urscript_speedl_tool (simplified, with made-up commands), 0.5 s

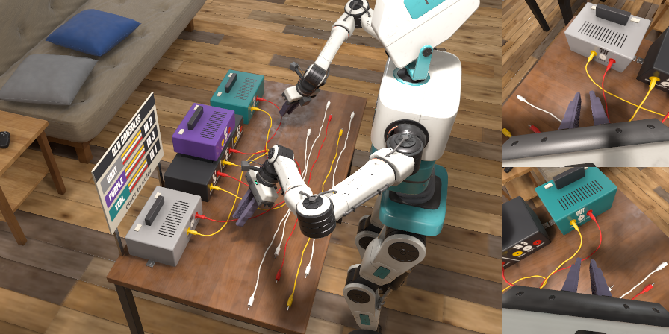R 126 1243 1579, -33 88 35, 84 11 53, 22. L -44 1244 1045, -48 86 -16, -32 0 95, 22. Base. Camera 1343, 0 70 72, 100 1 0

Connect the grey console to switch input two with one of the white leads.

right: speedl(in_tool([0.055, 0.235, 0.028, -0.39, 0.06, 0.57]), a=5)
right: rq_move(212)
left: speedl(in_tool([-0.079, -0.077, -0.023, 0.26, 0.00, -0.48]), a=5)
left: rq_move(211)
set_base([0.000, 0.000, 0.000])
